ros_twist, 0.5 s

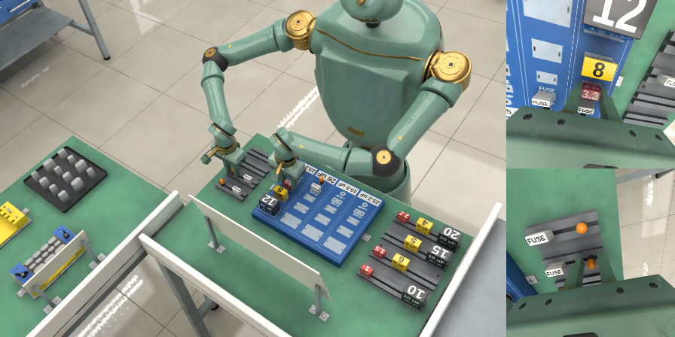R 469 -303 30, 0 0 -100, -5 -100 0, 26. L 432 -97 50, -1 -1 -100, -5 -100 1, 31. Base. Camera 1229 506 1333, -47 -44 -76, -57 81 -12

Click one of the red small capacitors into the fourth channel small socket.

right_twist: {linear: {x: 0.001, y: 0.000, z: -0.004}, angular: {x: 0.00, y: 0.01, z: 0.00}}
right_gripper: {position: 0.000}
left_twist: {linear: {x: 0.000, y: 0.000, z: 0.002}, angular: {x: -0.01, y: -0.01, z: 0.00}}
left_gripper: {position: 0.000}
cmd_vel: {linear: {x: 0.000, y: 0.000}, angular: {z: 0.000}}
